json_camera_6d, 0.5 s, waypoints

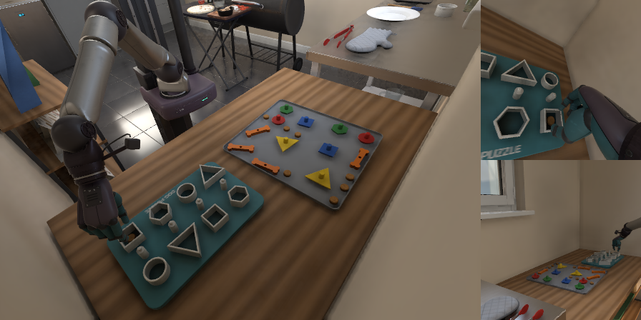R -273 161 550, 8 69 72, 30 67 -67, 19, tips 15 23 124, 15 71 126, 6 44 74, -10 41 66, -21 39 59. Base. Camera 564, -7 -69 -72
{"arm": {"position": [-0.273, 0.161, 0.550], "rotation": [0.950, -0.269, 0.157, 0.302, 0.675, -0.673], "gripper": 0.019, "thumb": [0.015, 0.023, 0.124], "index": [0.015, 0.071, 0.126], "middle": [0.006, 0.044, 0.074], "ring": [-0.010, 0.041, 0.066], "little": [-0.021, 0.039, 0.059]}, "base": [0.000, 0.000, 0.000]}

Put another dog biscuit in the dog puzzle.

{"arm": {"position": [-0.140, 0.087, 0.568], "rotation": [0.950, -0.269, 0.158, 0.303, 0.675, -0.673], "gripper": 0.019, "thumb": [0.015, 0.023, 0.124], "index": [0.015, 0.071, 0.126], "middle": [0.006, 0.044, 0.074], "ring": [-0.010, 0.041, 0.065], "little": [-0.021, 0.039, 0.059]}, "base": [0.000, 0.000, 0.000]}
